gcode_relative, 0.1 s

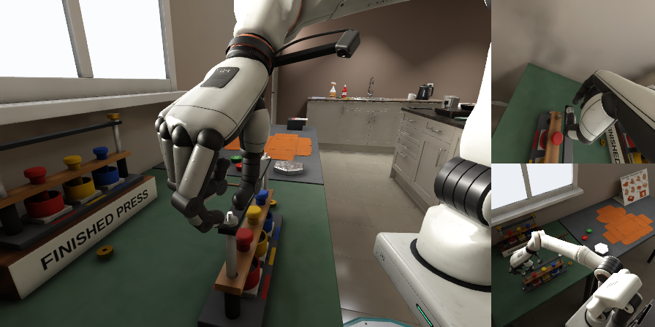R 543 192 176, 0 0 -100, 52 85 0, 13, tips 24 42 155, 24 91 157, 9 62 104, -14 59 91, -30 55 85. Base. Camera 509 453 337, 4 -94 -33, -100 -4 0

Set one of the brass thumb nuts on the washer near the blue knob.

G91 G1 X-0.2 Y-0.2 Z10.3
